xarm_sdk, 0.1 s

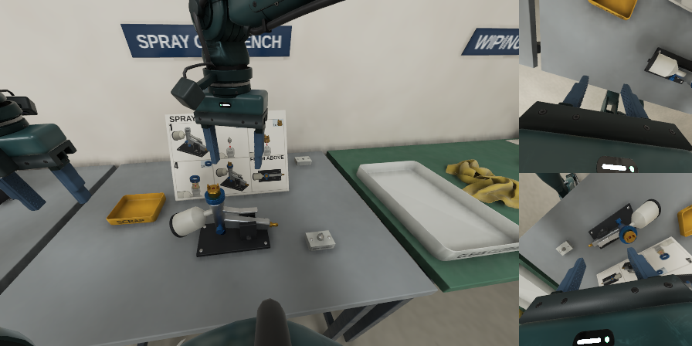R 398 65 279, -1 0 -100, 16 99 0, 76. L 310 360 245, 0 0 -100, 28 -96 0, 59. Base. Camera 116 5 456, 80 4 -60, 5 -100 0
right.set_servo_cartesian([398.3, 64.9, 279.1, -179.9, -0.3, 171.0])
right.set_gripper_position(587)
left.set_servo_cartesian([310.0, 359.9, 244.8, -179.9, -0.2, 16.3])
left.set_gripper_position(459)
base.move(0.0, 0.0, 0.0)

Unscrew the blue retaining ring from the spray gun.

right.set_servo_cartesian([398.9, 91.8, 268.5, -179.9, -0.4, 145.0])
right.set_gripper_position(557)
left.set_servo_cartesian([310.2, 360.1, 244.6, -180.1, -0.1, 16.3])
left.set_gripper_position(454)
base.move(-0.2, -0.1, 0.0)
